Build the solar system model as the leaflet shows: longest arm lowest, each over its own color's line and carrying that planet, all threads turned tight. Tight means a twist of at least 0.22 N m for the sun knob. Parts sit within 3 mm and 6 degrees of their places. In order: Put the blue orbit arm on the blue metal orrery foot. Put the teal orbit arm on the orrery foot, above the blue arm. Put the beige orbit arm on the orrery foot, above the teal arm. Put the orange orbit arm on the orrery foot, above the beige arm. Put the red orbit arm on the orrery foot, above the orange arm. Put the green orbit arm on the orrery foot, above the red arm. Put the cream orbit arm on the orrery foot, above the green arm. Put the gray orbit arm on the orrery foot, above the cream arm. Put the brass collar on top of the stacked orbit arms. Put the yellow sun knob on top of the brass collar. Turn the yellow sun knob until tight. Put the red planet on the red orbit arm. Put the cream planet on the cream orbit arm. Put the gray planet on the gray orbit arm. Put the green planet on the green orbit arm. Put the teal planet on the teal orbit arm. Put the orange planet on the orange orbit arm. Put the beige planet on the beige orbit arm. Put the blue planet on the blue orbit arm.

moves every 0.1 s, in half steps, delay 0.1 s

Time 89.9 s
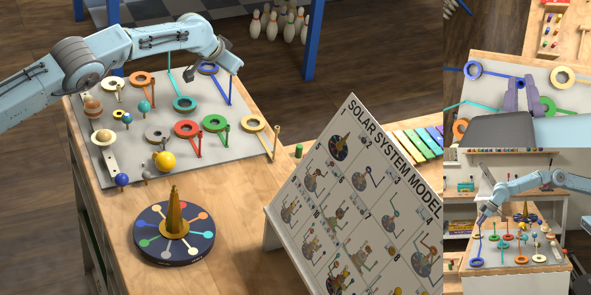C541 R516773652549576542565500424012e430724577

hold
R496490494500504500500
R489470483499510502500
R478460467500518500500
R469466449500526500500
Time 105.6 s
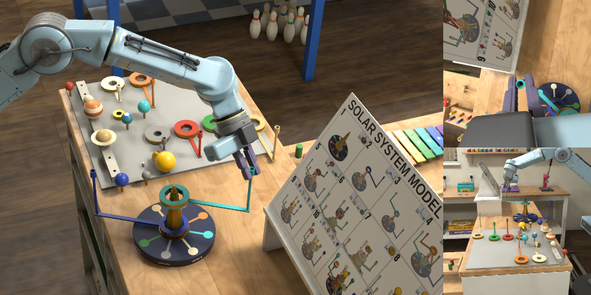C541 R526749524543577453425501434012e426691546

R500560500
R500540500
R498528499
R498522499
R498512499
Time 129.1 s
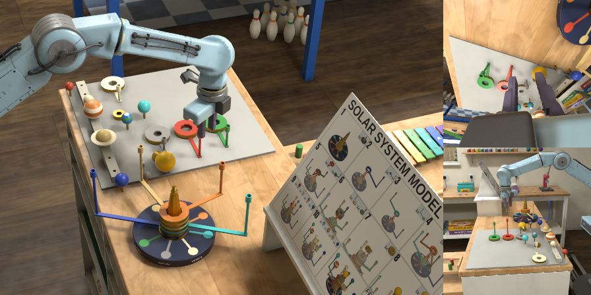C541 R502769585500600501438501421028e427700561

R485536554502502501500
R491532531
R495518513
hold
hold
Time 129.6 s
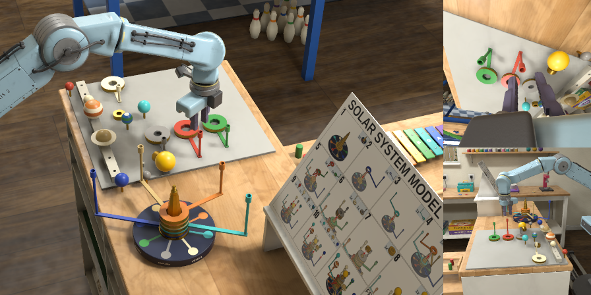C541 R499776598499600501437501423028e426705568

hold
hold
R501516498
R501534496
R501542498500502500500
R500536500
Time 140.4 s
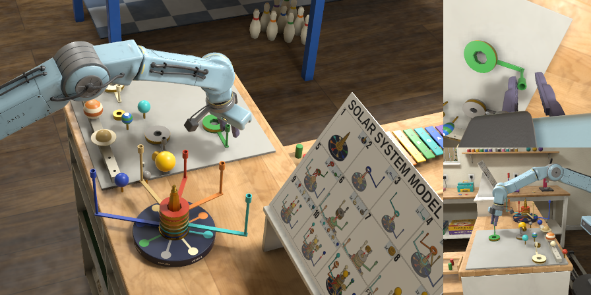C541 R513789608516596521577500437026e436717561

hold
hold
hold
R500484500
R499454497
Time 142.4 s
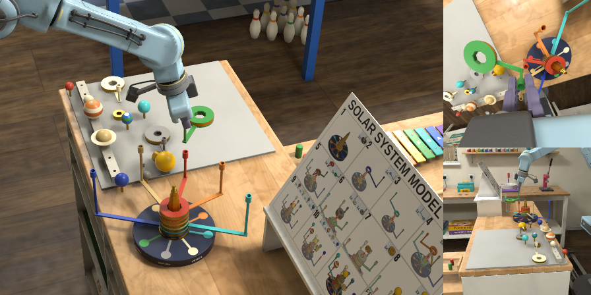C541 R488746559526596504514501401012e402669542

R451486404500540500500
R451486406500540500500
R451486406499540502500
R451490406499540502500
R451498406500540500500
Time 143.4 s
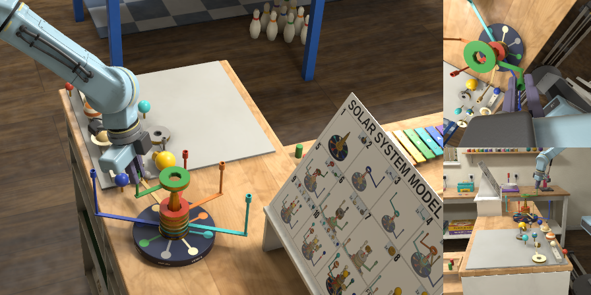C541 R468750520523597490457501410012e386659532

hold
hold
hold
R502526501
R502552501501498498500
R502566501
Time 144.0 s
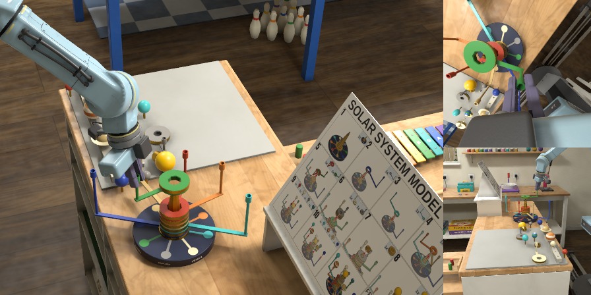C541 R468754520523597490457501410012e388660532

R500562500
R500546500
R498530499
R498522499
R500520500
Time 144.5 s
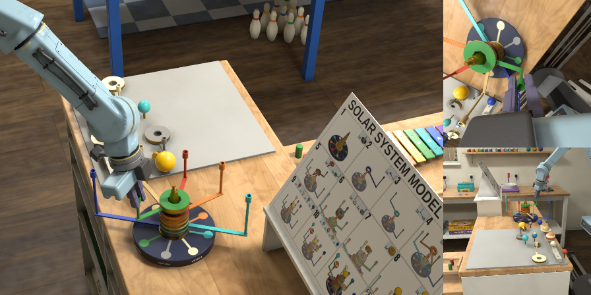C541 R468767520524597490458501409012e395664533

R500512500
hold
hold
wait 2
R500500500500500500516
hold
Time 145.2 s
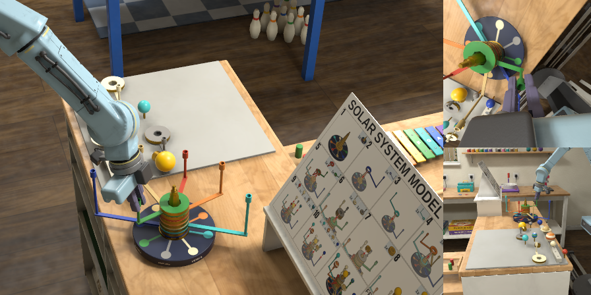C541 R468769520524597490458501409012e397665533

hold
hold
hold
hold
R501496503
R502488505
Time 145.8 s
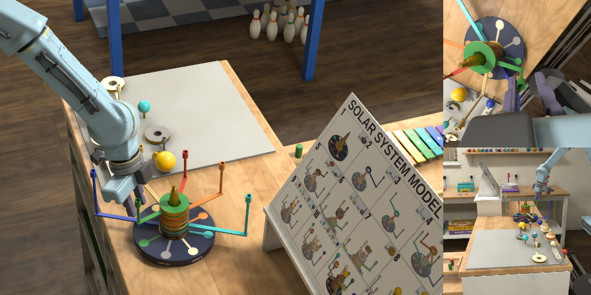C541 R468769520524597490458501409028e397665533

R502468507
R500442506
R496432524502494501500
R490442558501488503500
R484470586501482504500
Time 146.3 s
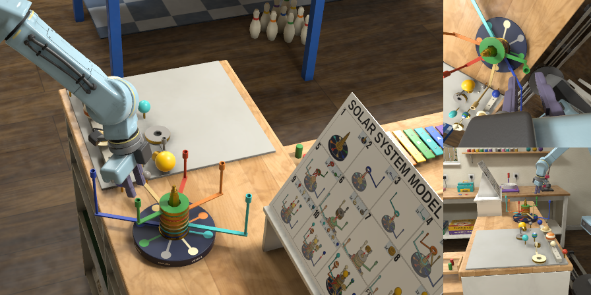C541 R468756524524597492460502408028e390661533

R480500603502478507500
R479518605502478507500
R478524609502478507500
R479524607502478505500
R479524607502476505500
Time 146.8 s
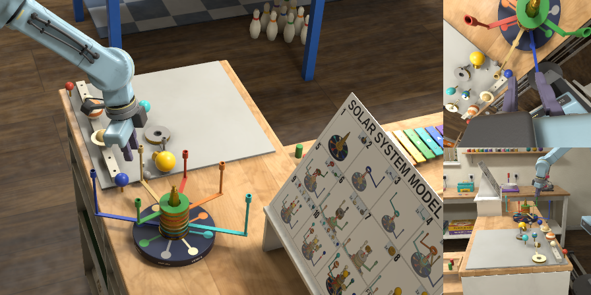C541 R463757549520598496477501403028e387661540

R478524609502476507500
R478522609500478506500
R479524607500478506500
R477524605502476507500
R479522605502476505500
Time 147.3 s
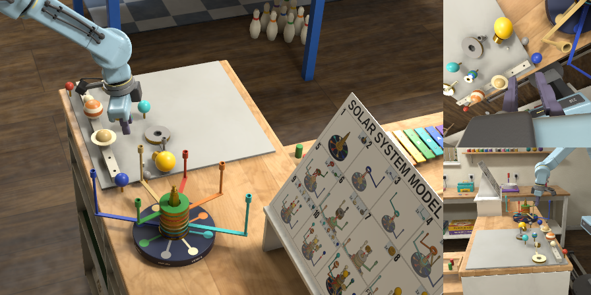C541 R456764582514599501501501400028e390665551

R479522605501478504500
R477524605500478506500
R477524606500478506500
R478524609498478506500
R479522605498478506500
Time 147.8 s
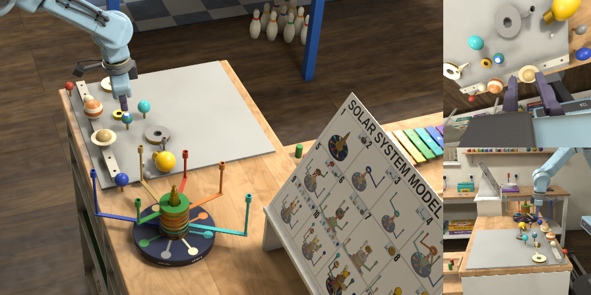C541 R450770608508600503520501402028e394672564

R477522605500476506500
R477524606498476506500
R479524605498478506500
R478524609498478506500
R480528591499482504500
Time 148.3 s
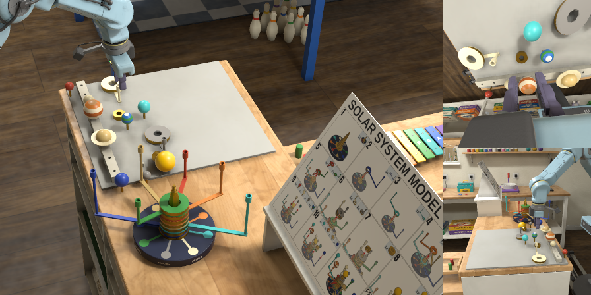C541 R443776639502600502542501409028e398685581

R485536567499486502500
R494532536499492502500
hold
R499502502
hold
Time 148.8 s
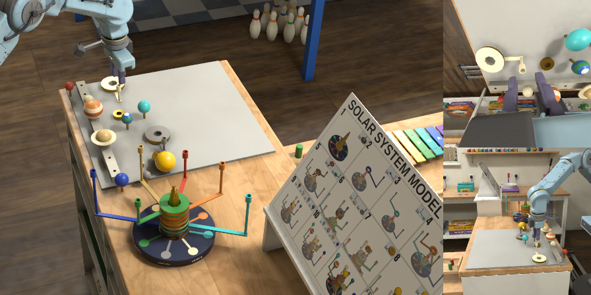C541 R441783652499600501551501414028e399697591

hold
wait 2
R502518501
R502534501502500501500
R500540500
R501536498
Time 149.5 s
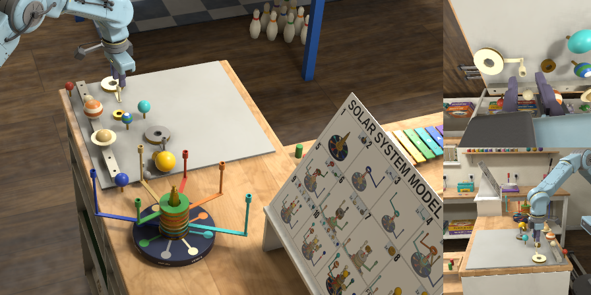C541 R441786652499600501550501414028e400698591

R501528498
R501522496
R501512498
hold
R500500500
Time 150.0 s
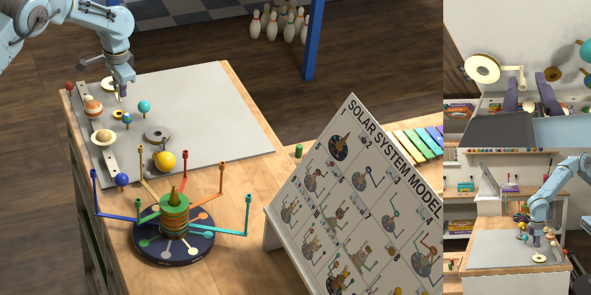C541 R441793651499600502550502414028e402701593

hold
hold
R500500500500500500472
hold
hold
hold
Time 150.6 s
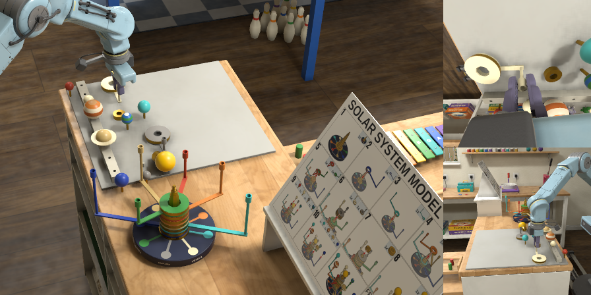C541 R441793651499600502550502414015e402701593

hold
hold
R500496500
R501472496
R506444489
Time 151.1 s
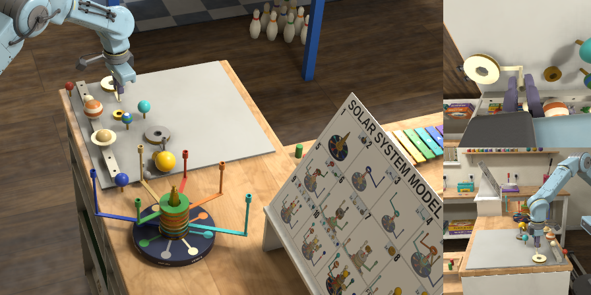C541 R441793651499600501550502414012e402701593

R514428467500498500500
R525430441500496500500
R533444420500496500500
R535460408500494500500
R536468405500494500500
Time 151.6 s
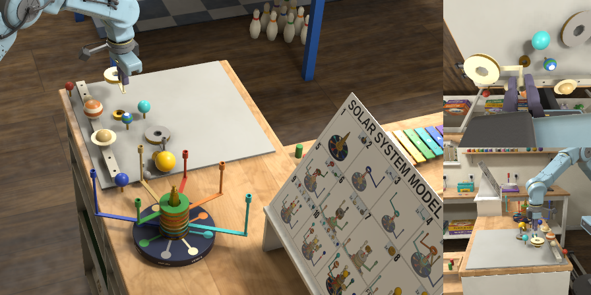C541 R447776637500600501553501415012e401689582

R536470405500496500500
R539468402500496500500
R539468402500494500500
R537470403
R536470405499496502500
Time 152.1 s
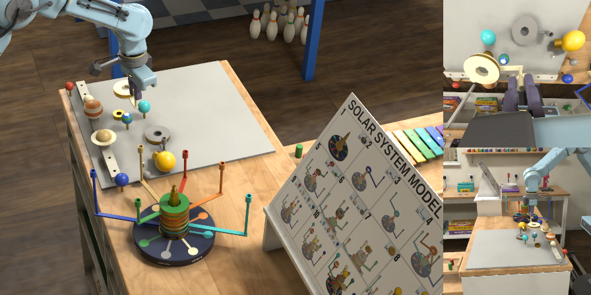C541 R457768611500600502557501418012e403678565

R539468403499494502500
R538470405500494500500
R536470405498496499500
R537470403498496499500
R539468403500494500500
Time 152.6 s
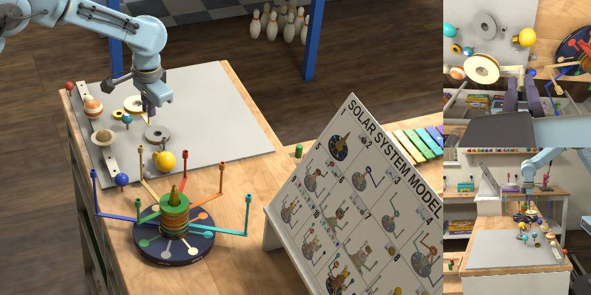C541 R468760585500600501561501421012e404673550

R539468403500494500500
R539470403500496500500
R536470405500496500500
R536470405500496500500
R537470403500496500500
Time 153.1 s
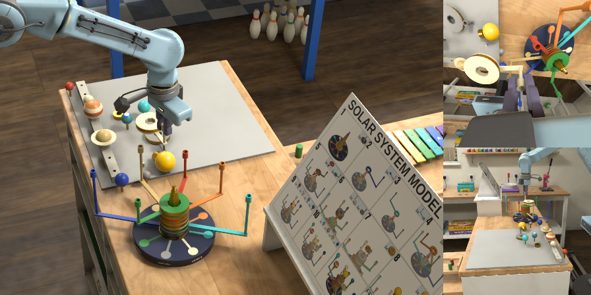C541 R478751558500600501565500424012e405670538

R539470402500494500500
R539470402500494500500
R539470403500496500500
R538476405501496498500
R534500410501496498500
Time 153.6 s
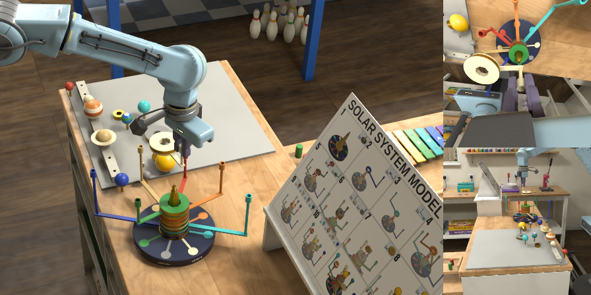C541 R489743532500600501568500427012e409672527

R530530422500496500500
R520552450
R509558480500498500500
R501538496
R500512500
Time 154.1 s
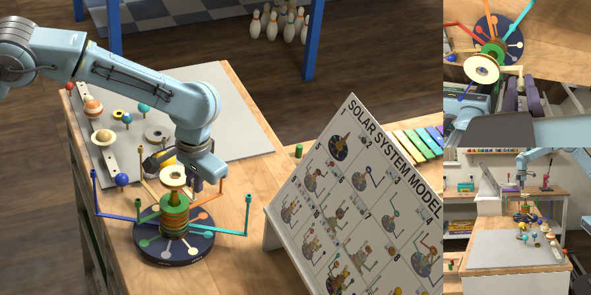C541 R494753518501600501570500429012e416678519

hold
hold
hold
R498522499
R497544501502500501500
R497554501
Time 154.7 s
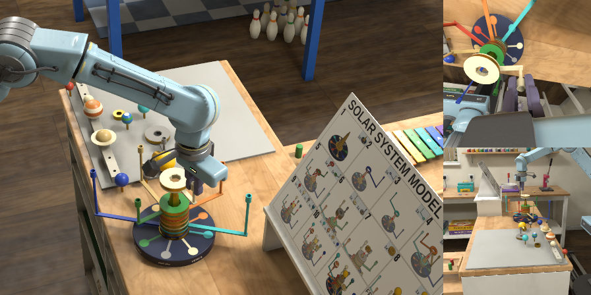C541 R494755518501600501570500429012e417678519

R500546500
R500536500
R500526500
R500518500
R500516500
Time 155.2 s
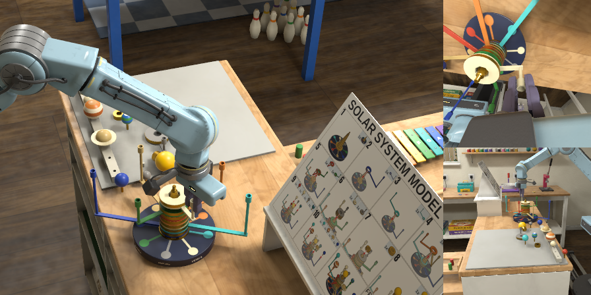C541 R494767518501600501570501429012e420681518

hold
R500502500
hold
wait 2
R500500500500500500516
hold
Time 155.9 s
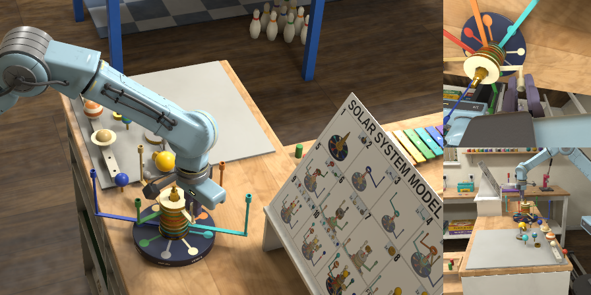C541 R494769518501600501570501429012e421682518

hold
hold
hold
hold
R497496501
R496490505
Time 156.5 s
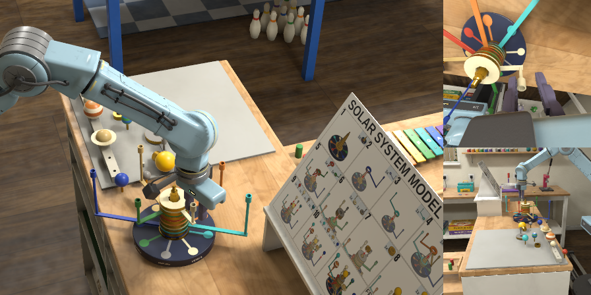C541 R494769518501600501570501429028e421682518

R495470507
R498442506
R494430521
R487438553500502500500
R482462585
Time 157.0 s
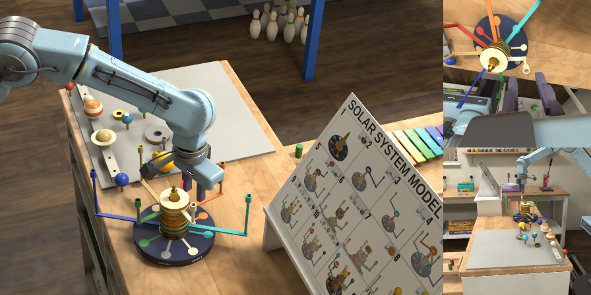C541 R493756522501600502570500429028e417678520

R477490600500502500500
R475512606499504502500
R477516606
R476516608500502500500
R475518610500502500500
